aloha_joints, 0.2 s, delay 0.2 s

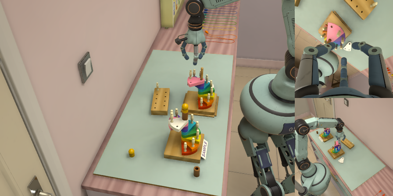R joints 127 18 103 9 65 69, -277 -376 245, 0 -1 -100, -94 34 0, 50, tips 0 -33 146, 28 16 147, -28 17 147. Torso joints 205. Base. Camera 797 -948 978, -75 23 -62, 35 94 -7
[2.214, 0.314, 1.796, 0.164, 1.141, 1.198, 0.35, 0.000, -0.033, 0.146, 0.028, 0.016, 0.147, -0.028, 0.017, 0.147, 0.205, 0.000, 0.000, 0.000]

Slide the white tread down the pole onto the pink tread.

[2.360, 0.331, 1.960, 0.153, 0.985, 0.315, 0.35, 0.000, -0.033, 0.147, 0.028, 0.016, 0.147, -0.028, 0.017, 0.147, 0.205, 0.000, 0.000, 0.000]
